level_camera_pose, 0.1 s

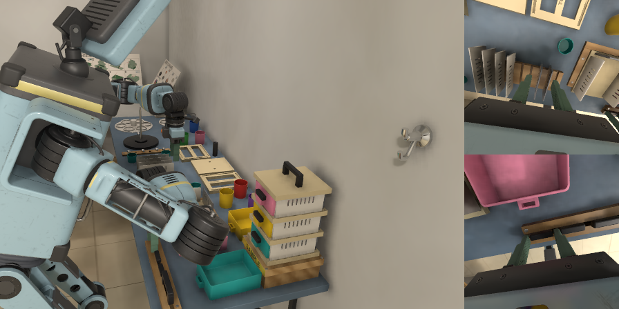R -189 707 936, -1 100 0, 35 1 -94, 48. L -178 597 1324, -1 100 0, 35 0 -94, 40. Base. Camera 738, 3 40 92, 100 -6 0
R453677484499600500535501406048 L456649581499600500535500406040 B500500500

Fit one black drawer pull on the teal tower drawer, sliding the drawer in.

R453677484499600500535501406008
